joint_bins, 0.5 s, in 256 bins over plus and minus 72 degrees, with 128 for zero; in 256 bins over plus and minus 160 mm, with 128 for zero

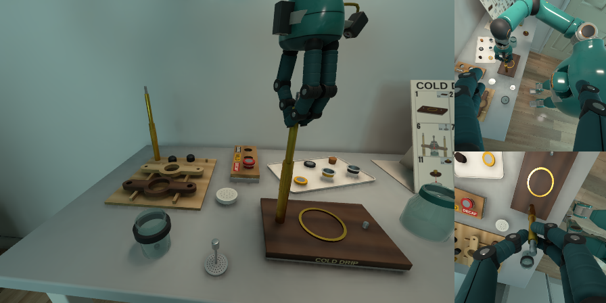R joints 85 55 -55 105 90 -101 -122, 457 -154 989, 1 0 -100, -99 -16 -1, 1, tips 0 -10 145, 12 9 147, -12 8 147. L joints 112 55 -29 77 -49 107 -101, 380 85 1381, -16 -67 -72, -98 5 17, 126, tips 0 75 145, 12 -74 147, -12 -74 147. Torso joints 468. Base. Head -9 24. Camera 199 -14 1052, 90 -14 -41, -15 -99 0

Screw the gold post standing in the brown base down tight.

128 129 127 129 128 129 231 0 128 130 127 128 126 127 128 126 127 128 128 128 128 128 128 128 255 128 128 128 128 128 128 128 128 128 128 128 128 128 128 128
